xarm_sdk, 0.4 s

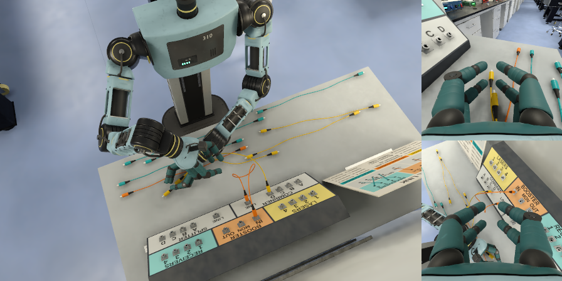R 524 -105 298, 36 61 -71, 86 -51 0, 20, tips 19 -18 131, 19 18 131, -19 18 131, -19 -18 131. L 455 -245 52, 32 -89 -33, -94 -34 0, 13, tips 19 15 131, 19 -15 131, -19 -15 131, -19 15 131. Base. Camera 767 -188 1075, -37 12 -92, 37 93 -3
right.set_servo_cartesian([523.5, -104.8, 298.1, -179.8, -45.1, 59.2])
right.set_gripper_position(150)
right.move_thumb(18.6, -17.8, 131.1)
right.move_index(18.6, 18.1, 131.2)
right.move_middle(-18.6, 17.8, 130.6)
right.move_ring(-18.6, -17.9, 130.8)
left.set_servo_cartesian([455.3, -244.5, 52.3, 180.0, -70.9, -70.3])
left.set_gripper_position(103)
left.move_thumb(18.6, 14.9, 131.4)
left.move_index(18.6, -14.8, 130.9)
left.move_middle(-18.6, -14.9, 130.9)
left.move_ring(-18.6, 15.3, 131.0)
base.move(0.0, 0.0, 0.0)

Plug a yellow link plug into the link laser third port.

right.set_servo_cartesian([523.6, -105.3, 298.0, -179.8, -45.2, 59.2])
right.set_gripper_position(148)
right.move_thumb(18.6, -17.2, 131.1)
right.move_index(18.6, 17.6, 131.1)
right.move_middle(-18.6, 17.9, 130.6)
right.move_ring(-18.6, -17.5, 131.0)
left.set_servo_cartesian([465.9, -265.4, 52.4, 180.8, -70.7, -73.0])
left.set_gripper_position(105)
left.move_thumb(18.6, 15.1, 131.4)
left.move_index(18.6, -15.0, 131.0)
left.move_middle(-18.6, -15.2, 131.0)
left.move_ring(-18.6, 15.2, 131.0)
